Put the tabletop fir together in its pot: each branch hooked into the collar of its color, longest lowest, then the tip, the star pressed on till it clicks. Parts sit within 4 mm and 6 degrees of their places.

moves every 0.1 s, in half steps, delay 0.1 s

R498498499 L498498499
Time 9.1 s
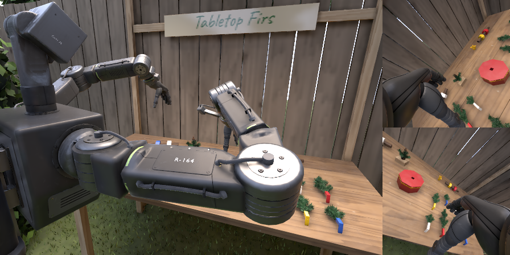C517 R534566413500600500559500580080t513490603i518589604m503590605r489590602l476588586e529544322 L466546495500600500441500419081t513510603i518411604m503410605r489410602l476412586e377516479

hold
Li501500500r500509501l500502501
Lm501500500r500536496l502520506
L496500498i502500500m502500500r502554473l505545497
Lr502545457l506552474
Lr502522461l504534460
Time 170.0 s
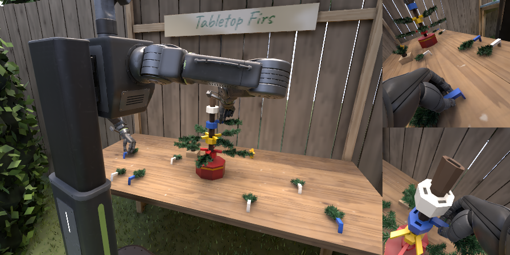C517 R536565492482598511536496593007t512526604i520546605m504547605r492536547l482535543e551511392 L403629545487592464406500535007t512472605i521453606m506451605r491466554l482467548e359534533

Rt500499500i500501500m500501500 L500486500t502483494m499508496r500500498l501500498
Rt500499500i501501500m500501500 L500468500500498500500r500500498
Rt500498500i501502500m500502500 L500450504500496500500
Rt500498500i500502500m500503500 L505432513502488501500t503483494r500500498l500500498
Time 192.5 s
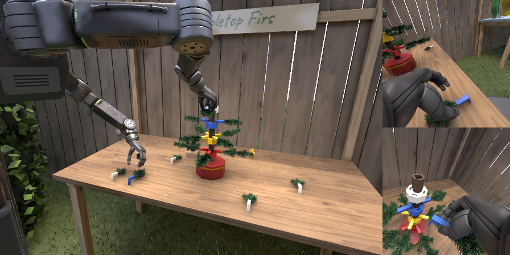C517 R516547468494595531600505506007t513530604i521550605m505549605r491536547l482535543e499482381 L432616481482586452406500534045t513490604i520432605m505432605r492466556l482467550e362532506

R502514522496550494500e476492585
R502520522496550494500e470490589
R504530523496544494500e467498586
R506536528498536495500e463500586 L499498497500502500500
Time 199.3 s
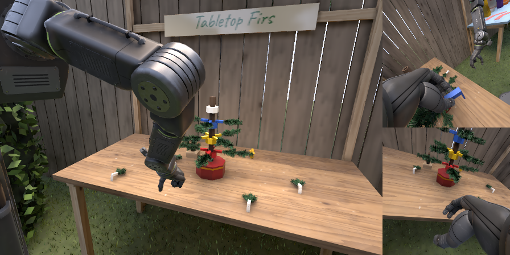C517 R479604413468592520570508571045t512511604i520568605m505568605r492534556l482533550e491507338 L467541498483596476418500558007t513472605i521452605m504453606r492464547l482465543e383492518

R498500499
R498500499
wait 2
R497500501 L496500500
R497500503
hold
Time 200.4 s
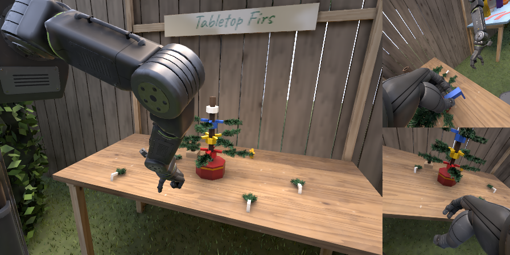C517 R479605413468592520569509571045t512511604i520568605m505568605r492534556l482533550e491508338 L467541499483596476418500558007t513472605i521452605m504453606r492464547l482465543e383492518

B511492505
B519485509
B526479513
B533473517
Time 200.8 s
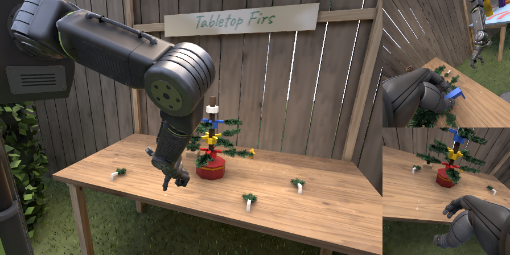C517 R487604416467593519568509573045t512511604i520568605m505568605r492534556l482533550e502508341 L473541501484596476417500556007t513472605i521452605m504453606r492464547l482465543e390492518

B540468519
Lt499485495m500510494 B545464522
B549462524
B552459525
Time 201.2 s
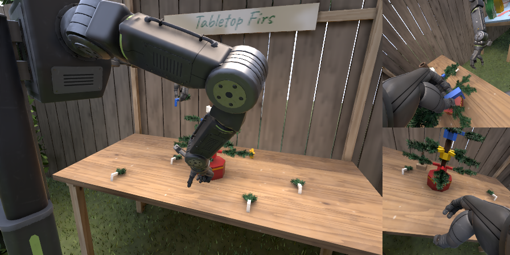C517 R510604424466592517563509577045t512511604i520568605m505568605r492534556l482533550e529508350 L490541508485596475413500550007t512472605i520452605m504453605r492464547l482465543e405492520

B554458526
B555457527
B554458527
B552459525
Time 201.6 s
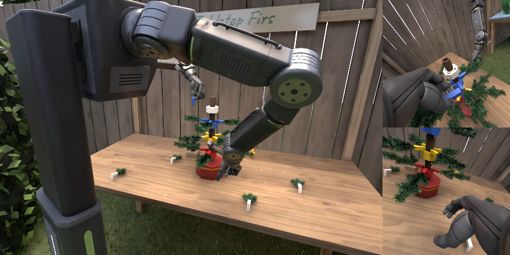C517 R540605438464592514556509583045t512511604i520568605m505568605r492534556l482533550e561508364 L513541520488596474409500542007t512472605i520452605m505453605r492464547l482465543e425492523

B549462524
B545465522
B539469519
B533473516
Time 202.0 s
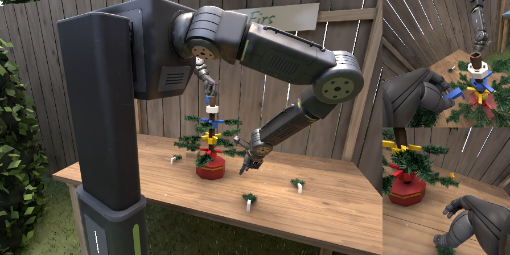C517 R561605449464592512550509586045t512511604i520568605m505568605r492534556l482533550e587508377 L529541529489596473407500536007t512472605i520452605m505453605r492464547l482465543e440492528

B526479513
B519485509
B511491505
hold
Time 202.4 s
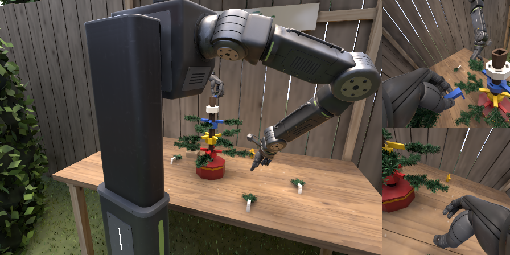C517 R568605454463592511548509587045t512511604i520568605m505568605r492534556l482533550e599508384 L534541533490596473406500534007t512472605i520452605m505453605r492464547l482465543e447492530

hold
hold
hold
hold
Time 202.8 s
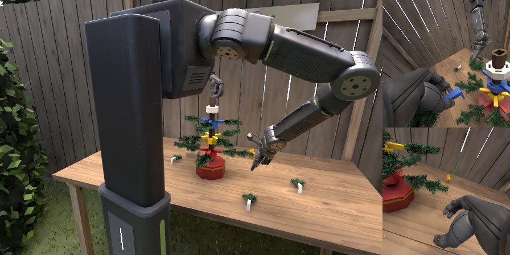C517 R568604453464592511548509587045t512511604i520568605m505568605r492534556l482533550e599508384 L533541533490596473406500534007t512472605i520452605m505453605r492464547l482465543e448492530

hold
hold
hold
R496498498492498499500 L496504490
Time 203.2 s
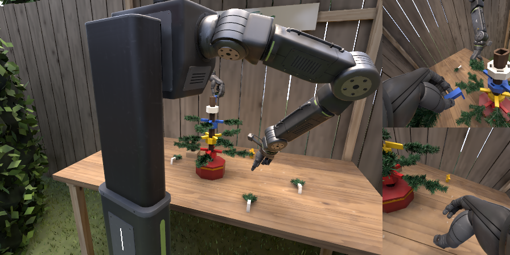C517 R568605454463592511548509587045t512511604i520568605m505568605r492534556l482533550e599508384 L534541533490596473406500534007t512472605i520452605m505453605r492464547l482465543e448492530

R496500498481494499500 L498510480
R496502498471488497500e514470562 L498520469
R497504497463482496500e514462577 L496524462
R494506493461474495500e510462586 L497526455
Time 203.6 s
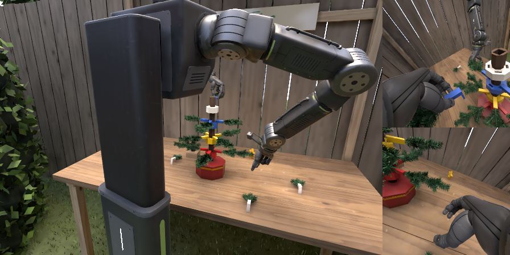C517 R568605453464593498544519588045t512511604i520568605m505568605r492534556l482533550e600504391 L534544529490596473406500534007t512472605i520452605m505453605r492464547l482465543e447493530

R493506491463466496500e507460589 L496528451
R493506486469460496500e502466581 L495528448
R493508484476454496500e499470571 L495530448
R492508482482452497500e497476561 L492534447
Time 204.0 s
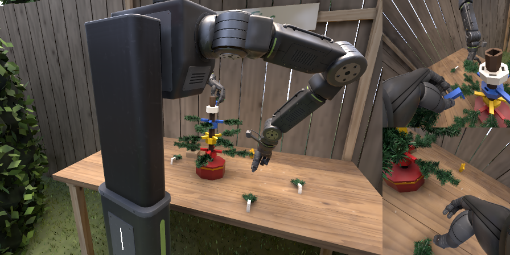C517 R567606450469592475528534590045t512511604i520568605m505568605r492534556l482533550e601499403 L534548522490596473406500534007t512472605i520452605m505453605r492464547l482465543e445495530

R490510481487450499500e495486550 L490536446
R490512481493448501500e494492541 L488536450
R489512480497448503500e494498530 L488532456
R491512479500448504500e495502522 L489522469
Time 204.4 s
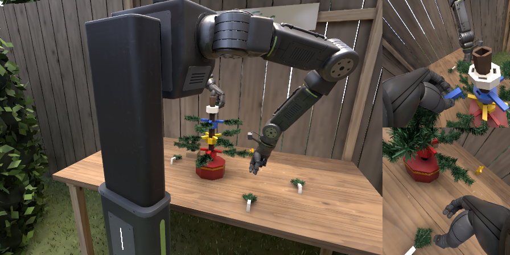C517 R566608447477590463502539592045t512511604i520568605m505568605r492534556l482533550e601498409 L532554514490596473406500534007t512472605i520452605m505453605r492464547l482465543e443497530

R489512480503448508500e496506516
R491512479504448510500e496510509
R491512479504448510500e497514503
R491512479505448513500e498528478
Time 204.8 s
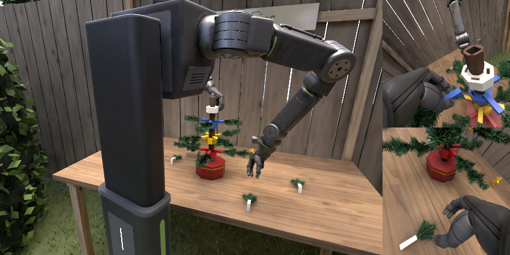C517 R565610444484590459475537590045t512511604i520568605m505568605r492534556l482533550e600499410 L532556512490596473406500534007t512472605i520452605m505453605r492464547l482465543e443498529

R489512480507450516500e497546455
R489510480508450518500e494558435
R489510478507450520500e490562435
R492510477507450520500e487556452
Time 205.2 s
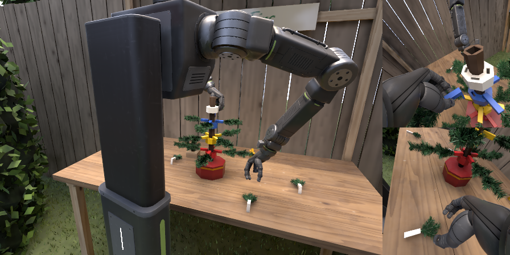C517 R564613441488590457449531580045t512511604i520568605m505568605r492534556l482533550e599506402 L532556512490596473406500534007t512472605i520452605m505453605r492464547l482465543e443498529

R494510478506452522500
R495510481506452522500
R494510482505454524500 Li498506498m500510495
R493510484503454525500
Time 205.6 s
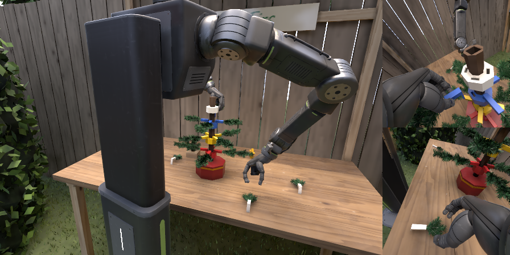C517 R563615438488589457425520563045t512511604i520568605m505568605r492534556l482533550e597513398 L532556512490596473406500534007t512472605i520452605m505453605r492464547l482465543e443498529

R493510484501456529500
R493510484499456530500
R493508486499458530500
R494506489498466527500
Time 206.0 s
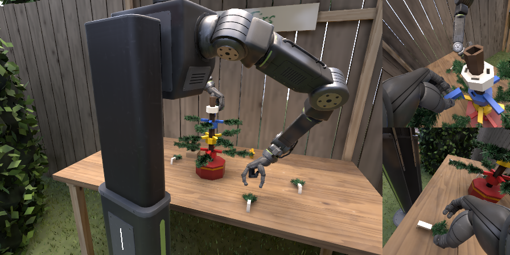C517 R562616436485587454411509545045t512511604i520568605m505568605r492534556l482533550e594519402 L532556512490596473406500534007t512472605i519452605m505453605r492464547l482465543e443498529

R495504491499474523500
R496504494498482514500
R497502497499490508500
R499500497
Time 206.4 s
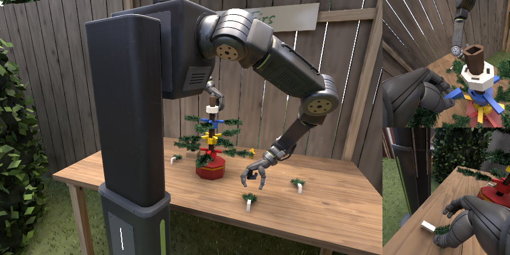C517 R562617435482586451406500534045t512511604i520568605m505568605r492534556l482533550e592523405 L532556512490596473406500534007t512472605i519452605m505453605r492464547l482465543e443498529

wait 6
R499498497
hold
hold
R493512491t500505500i500495500m500495500 L489498474502502494500
R486528486e488514508 L482498454503502493500
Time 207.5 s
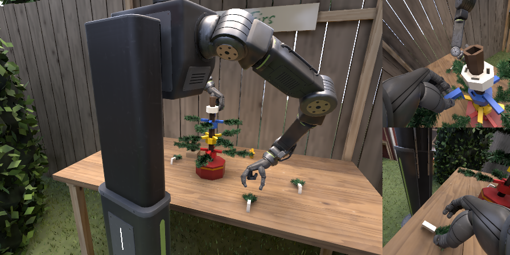C517 R562617434482585451406500534043t512511604i520567605m505567605r492534556l482533550e592523405 L531556512490596473406500535007t512472605i519452605m505453605r492464547l482465543e442498529

R480542479t500505500i500495500 L482502454503502493500
R478548476t500504500i500495500m500496500 L487508469
R481546473t500504500i500495500m500496500 L493516486
R485542474t500504500i500495500m500496500 L498522495
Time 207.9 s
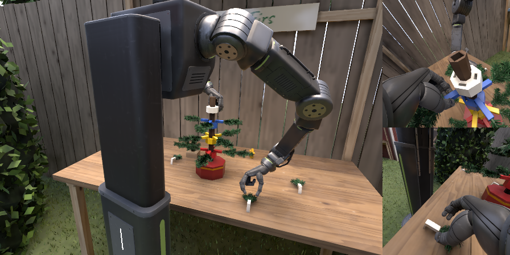C517 R559624431482585451406500534031t512517604i520560605m505561605r492534556l482533550e589527406 L529557506493596475406503535007t512472605i519452605m505453605r492464547l482465543e439498529

R489536478t500504500i500495500m500496500 L499528497
R492528484t500504500i500495500m500496500 L499532497
R494518489t500504500i500495500m500496500 L497536497
Rt500504500i500495500m500496500 L496538498
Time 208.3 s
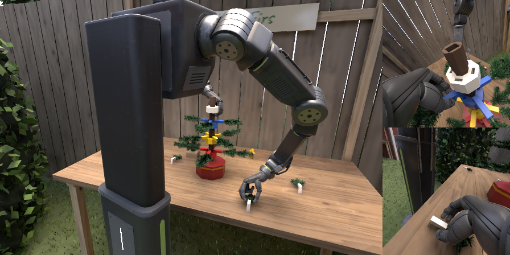C517 R558629428482585451406500534021t513521604i520554605m505557605r492534556l482533550e586531405 L530562506493596474407503535007t512472605i519452605m505453605r492464547l482465543e440501529

Rt500504500i500495500m500496500 L498528499
R499500497t500504500i500495500m500496500 L498516499
Rt500505500i500495500m500496500
Rt500505500i500495500m500496500
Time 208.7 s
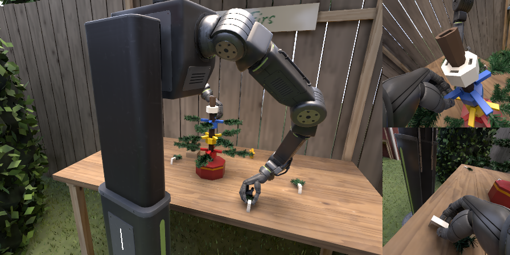C517 R558630428482585451406500534012t513526605i520549605m505552605r492534556l482533550e586531405 L529565506493596474407503535007t512472605i519452605m505453605r492464547l482465543e440503528

Rt500501500i500498500m500496500
Rt500499499i500500499m500496500
Rm500495500 Lt501488496i500504498m499508496
R498496499t500507498i499496499m500499499 Lt500496499i500501500m500503499
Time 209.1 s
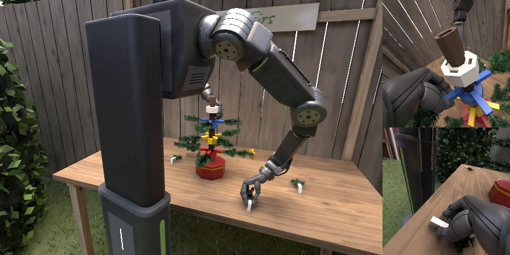C517 R558630428482585451406500534010t513525604i520548605m505548606r492534556l482533550e586531405 L529565506493596474407503535007t512472605i520452605m505453605r492464547l482465543e440503528

R498490499t501514497i499493499m500498498r500500498l500500499 Lt500501500i500499500m500499500
R498474499t502519495i498491498m500496497l500500498 Lt500501500i499499500
R499454502501502498500i498491497m500494497r500500497 Lt500502500i500498500m500498500
R499432508503506499500t502515495m499493496l501500498e539446479 Lt500502500i500497500m500498500
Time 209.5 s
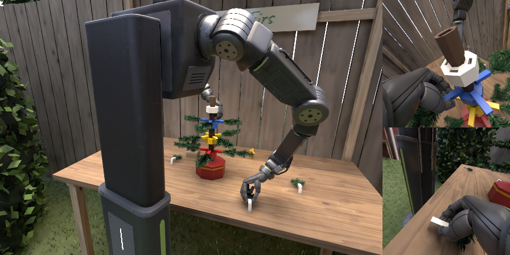C517 R557627428482585451406500534007t512529604i520548606m506549605r492534554l482533548e588529404 L529565506493596474407503535011t512474605i519451605m505451605r492464547l482465543e440503528

R498416514503510497500i498490496r500500498l501500498 L498496499t500505500i500494500m500493500r500501501l500501501
R497406523503514497500r500500498 L500484504t500509500i500489500m500488500r500502503
R498402527503516497500 L503470510t500513500i500485500m500484500r500501505l500502504e500480504
R498400532503518497500m500493497r500500498l500500498 L501452520497500497500t500511499i500487500m500487500r500501504l500501503
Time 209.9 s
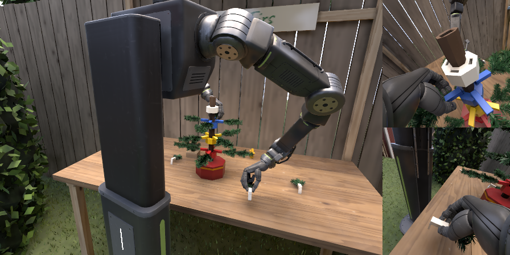C517 R558613431481587454408501540007t512528604i520547606m505549605r492534552l483533546e595518399 L530564507493596474406503535030t512483605i520440605m505440605r492466549l482466544e440502529

R497398533505520498500 L497438529493502495500
R496398535505520498500 L479440537483504489500r500499503l501500504
R497398538505520498500t503515495r500500498l500501498e520442472 L456448538474508485500r500499503
R497400540503520497500 L426462539466508482500
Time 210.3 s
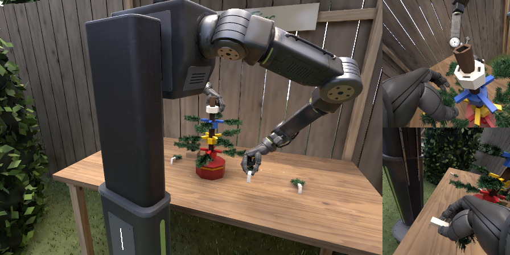C517 R557598437478588459413502549007t512528604i520547606m505549605r492533550l482534544e599509393 L528555511497595468407509537045t512489604i520432605m505432605r492465553l482467549e436500529

R497400540503520497500 L399470541463508479500
R496402542503520497500 L376478540464508481500r500501501
R498402542503520497500m500494497r500501499l500501499 L360486536467508485500e398508475
R497404544506520496500 L352498530472506489500
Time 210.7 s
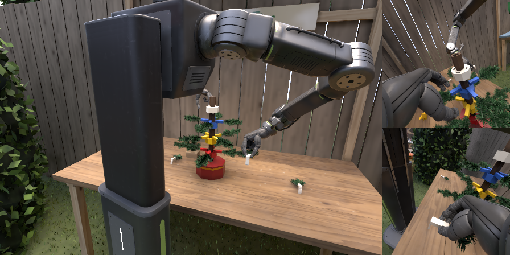C517 R557582443476590463419502558007t512528604i520547606m505549605r492534548l482535543e601501389 L511551517504587451411525537045t512490604i519432605m505432605r492466555l482467550e421504526

R496404546506520496500e507458492 L349510520475504492500
R495406550506520496500 L351524510480502496500
R493408553503522497500i497490496r500501499 L353536500485502500500
R492412555503522497500 L357548491488502504500
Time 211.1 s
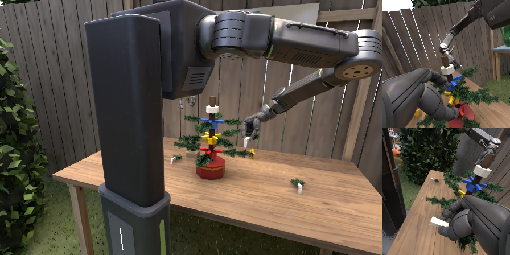C517 R557568451475591468426503567007t512528604i520547606m505549605r492534547l482535542e602494387 L489553520507581442412532535045t512490604i519432605m505432605r492466555l482467550e406503520

R492414557505520498500 L361558480491502505500
R490416561506520496500 L367568471493502508500
R489420565506520496500 L372576465494500508500
R486424570506520496500 L376584460498500510500
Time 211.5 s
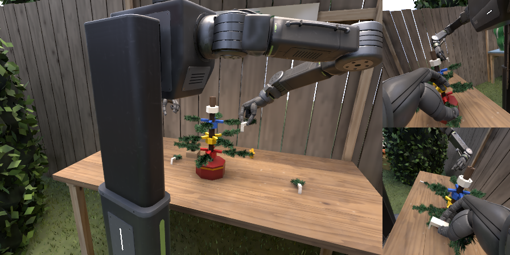C517 R555555461473593473434502575007t512528604i519547606m505549605r492535547l482535542e603490390 L468563516504578438411532534045t512490604i519432605m505432605r492466555l482467550e395502514

R485428574506520496500e503466546 L382588456501500509500
R482432577505518498500 L387592454503500510500
R480436580504518495500 L390594451502500512500
R479442584506518496500 L394596448504500512500
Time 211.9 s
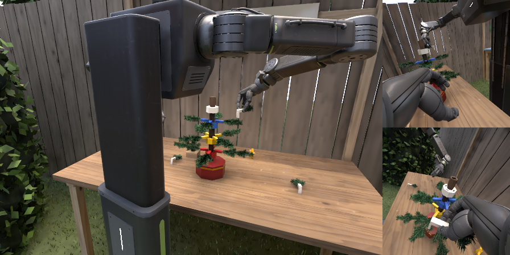C517 R553544474473594478442502581007t512528604i519547606m505549605r492535547l482535542e603485397 L450578510501579438410527533045t512490604i519432605m505432605r492466555l482467550e390502509

R477448588506518496500 L396596447505500513500
R473454588505518498500 L398596448507500514500
R472460590505518498500 L399598446507500514500e496516490
R469466591505516498500 L399598446509500515500
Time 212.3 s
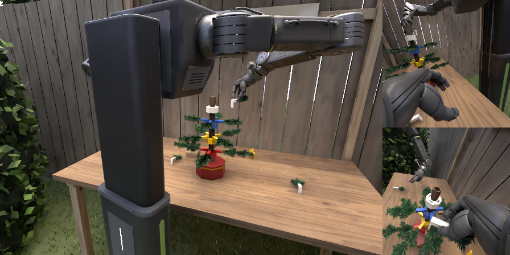C517 R549537488473595483450501586007t512528604i519547606m505549605r492535547l482535542e602481409 L434593502496580440408520533045t512490604i519432605m505432605r492466555l482467550e387504506

R467474590506516496500 L398598448510500517500
R463488575e475478576 L396596449514500519500
R458502556503510497500 L399592452518500520500
R457514530 L409578458518500520500
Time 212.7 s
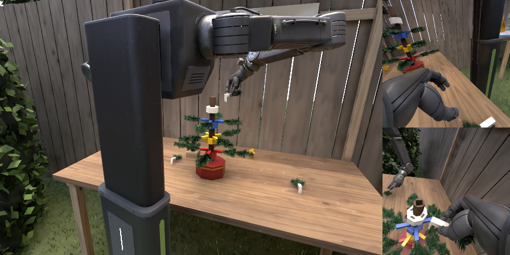C517 R543534501473595486456500590007t512528604i519547606m505549605r492535547l482535542e598478421 L418609494489583445406510534045t512490604i519432605m505432605r492466555l482467550e387508505

R462520508 L426562465517500518500
R476518496 L453538477
L476520486508502507500
hold
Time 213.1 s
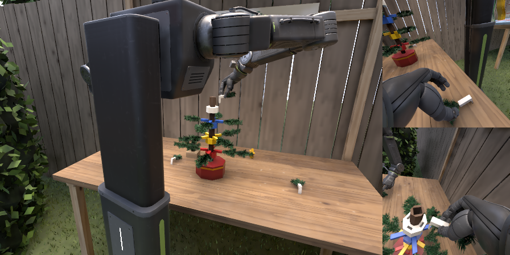C517 R539537502473596487457500590007t512528604i519547606m505549605r492535547l482535542e597478424 L408617491483585450406501534045t512490604i519432605m505432605r492466555l482467550e387511503

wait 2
L501498498500500500500
R500498496 L501498498
Rt504514495i498489495m499495498r499501500
R498498495501504503500 L502506494t501494500i500505500m500505500
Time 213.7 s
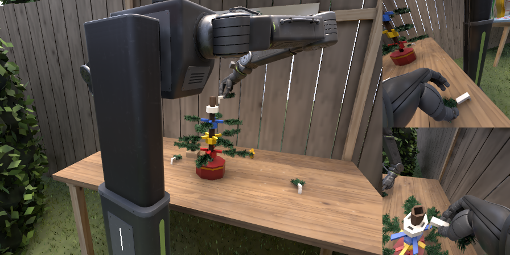C517 R538537502473596487457500590007t512528604i519547606m505549605r492535547l482535542e597478424 L408617490482585451406500535045t512490604i519432605m505432605r492466555l482467550e387511503

R490498492500508504500 L504520484
R486498488501512509500 L504534476m500505500
R483498484500514511500 L503544467t500496500i500505500m500505500
R484500487501514509500 L503546467i500505500m500505500
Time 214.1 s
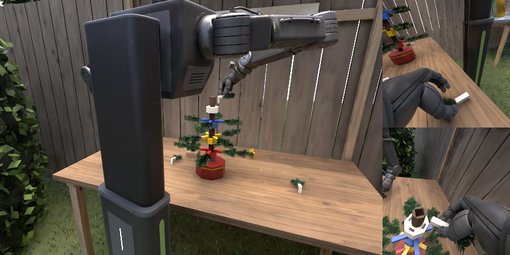C517 R537537501470595489461499592007t513527604i519547605m505548605r491536547l482535542e597477423 L408620488482585451406500534035t513484604i519437605m505437605r492466555l482467550e388515502

R491504490 L498544469t500497500m500505500e507542477
R496512494 L495538474t500497500i500505500m500505500e504538476
R500518496 L494532478t500497500i500505500m500505500e502534475
R500524496t502515496 L496524483t500497500m500505500
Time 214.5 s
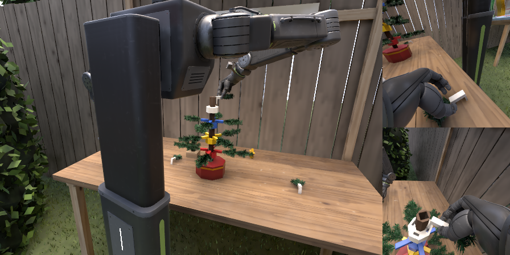C517 R535539500467594490466498594007t513527604i519547605m505548605r491536547l482535542e597478423 L408628484482585451406500535024t513480604i520444605m505444605r492466555l482467550e389521499

R499530497 Lt500497500i500505500m500505500
R499536497 L499506493t500496500i500505500m500505500
R499538497 Li500505500m500505500
R502534496 Lt500496500i500505500m500506500
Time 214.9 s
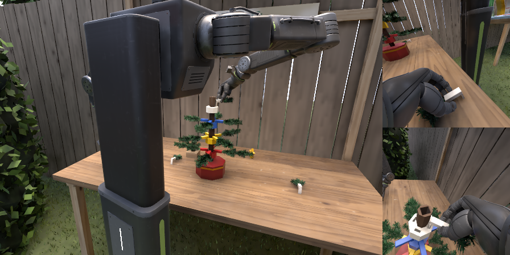C517 R535543500467594490466498594007t512527605i519546605m505548605r491536547l482535542e597480424 L407630483482585451406500535016t513477604i520449605m505449606r492466555l482467550e390523497

Lt500496500i500505500m500506500
Lt500496500i500505500m500506499
L501498498500498500500t500501500i500505500m500501499
Lt500497499i500502499m500503498
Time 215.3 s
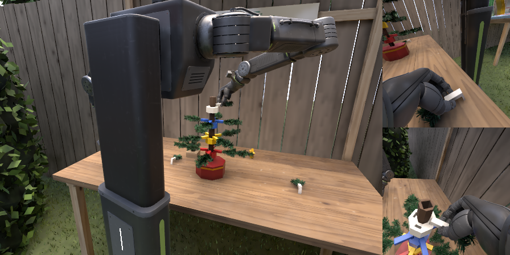C517 R535546500467594490466497594007t512527605i519546605m505548605r491536547l482535542e597482424 L407630482482585451406500535009t513476605i520454606m505454606r492466555l482467550e389523497

R499502497 Lt500490497i499503498m500505497r500500499l500500499
Lt501484495i499504497m499507497r500500497l500500498
Rt502508498i500495498m500498499 L501496498t501483495i499506498m499507497
Rt500501500i500499500m500499500 L501492498m499508497l500500498
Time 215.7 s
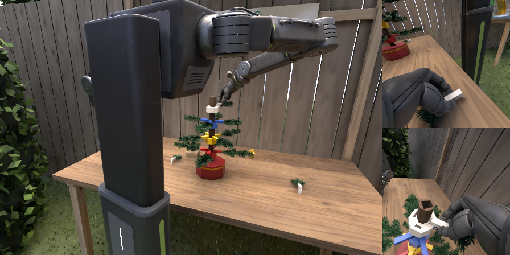C517 R535546500467594490466497594007t512527605i519546605m505548605r491536547l482535542e597482424 L407630483482585451406500534008t513474604i520454605m505454605r492466554l482467548e389523497

Rt500499500i500501500m500501500 L503476499i498507497r500500498l500500498
Rt500498500i499502500m500502500 L506456500502498501500r500500498
Rt500498500i500502500m500503500 L517432507505492504500m499508496r500500498l501500498
Rt500498500i500503500m500503500 L537410515510484506500
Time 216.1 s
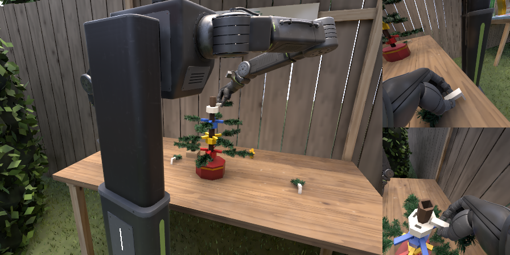C517 R535547501467594490466498594011t512525605i519548605m505550605r491536547l482535542e597482424 L408626483482585451406500533007t513474604i519454605m505454606r492466551l482467546e386517498

R503490497t501493499i500510500m500508500r500500503l500498502 L557394525515478511500r500500498l500499498
R509478499t501489499i500515500m500513500r500499504l500498504 L575386533518470514500
R519460501t501487499i500517500m500515500r500498507 L585384539521466517500
R530442500t500491500l500500504 L595386543523464518500r500499498l500499498
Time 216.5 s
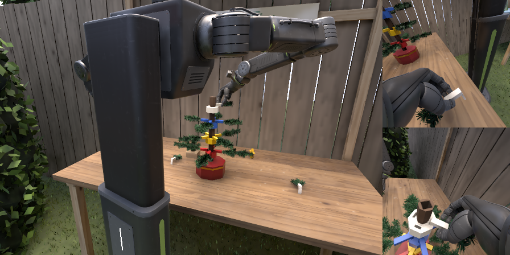C517 R536545501467594490466498594030t512517604i519560606m505560605r491535550l482533545e597481423 L416610487482588456403491522007t513474604i519454605m505455606r492466549l482466544e380499500

R543434490499500502500r500500503l501500503 L598388546522464520500
R554440473498498504500i501502500m501502500r500500502l501500503e518486445 L601392548522464520500
R560452453l501499502e519488432 L604394551521464522500
R565466440498498504500l500500501 L605396554521464522500r499499500
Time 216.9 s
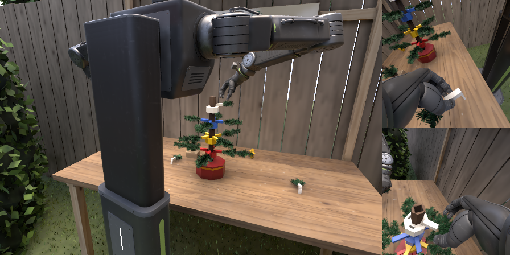C517 R542536499466594490466498594045t512510605i520568605m505568605r491534555l482533549e600479416 L431593495479591463403478502007t513474604i519454605m505455606r492466547l482465543e378487500

R567480430498498506500l500500501 L607398557521464524500
R569488427498498506500 L604400558519462523500
R568500424496496505500 L606402558519462523500
R566510423496496505500 L606404558517462522500
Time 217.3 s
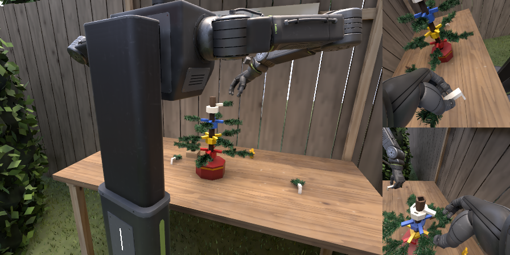C517 R553532489464593489465497594045t512510605i520568605m506568605r491534555l482533550e603480402 L447578504473591468407467482007t513474604i519454605m505455606r491465547l482465543e379487501

R563518424496496505500e504520422 L607404557515462521500
R563526424496496505500e501516423 L607404557513462521500
R557530428496498505500 L602408552511464520500
R553534435496498505500 L596416546510468517500e588556564
